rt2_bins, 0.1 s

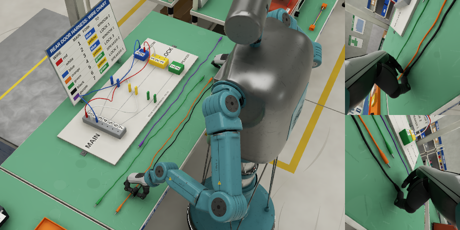R 277 -351 6, 5 -36 -93, 100 4 4, 5, tips 18 32 106, 18 62 108, 7 43 74. L 276 447 6, 4 36 -93, -100 2 -4, 5, tips 18 -32 106, 18 -62 108, 6 -43 74. Base. Camera -252 1070 1443, 32 -56 -77, -87 -49 -1

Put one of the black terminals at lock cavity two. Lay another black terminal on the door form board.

0 127 128 127 128 128 128 240 128 128 128 128 128 128 128 128 128 125 128 127 128 128 128 242 128 128 128 128 128 128 128 128 128 128 128 128
